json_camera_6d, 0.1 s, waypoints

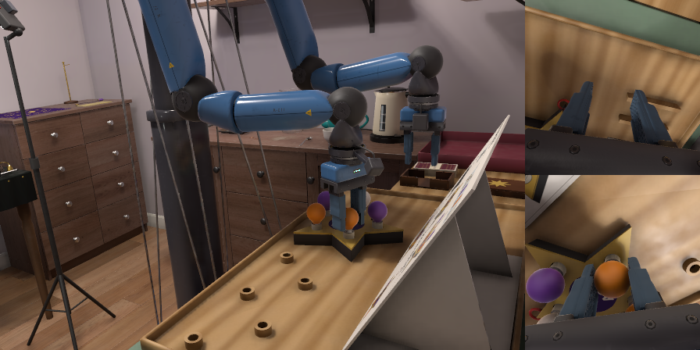R 170 90 866, 7 95 29, -85 21 -49, 39. L 378 -38 1041, 7 96 28, 88 8 -46, 48. Base. Camera 417, -7 -96 -29
{"right": {"position": [0.170, 0.090, 0.866], "rotation": [0.526, 0.209, -0.824, -0.847, 0.214, -0.487], "gripper": 0.039}, "left": {"position": [0.378, -0.038, 1.041], "rotation": [0.464, -0.280, 0.840, 0.883, 0.077, -0.462], "gripper": 0.048}, "base": [0.000, 0.000, 0.000]}

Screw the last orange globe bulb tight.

{"right": {"position": [0.170, 0.090, 0.867], "rotation": [0.049, 0.283, -0.958, -0.996, 0.079, -0.028], "gripper": 0.035}, "left": {"position": [0.378, -0.038, 1.040], "rotation": [0.464, -0.280, 0.840, 0.883, 0.077, -0.462], "gripper": 0.048}, "base": [0.000, 0.000, 0.000]}
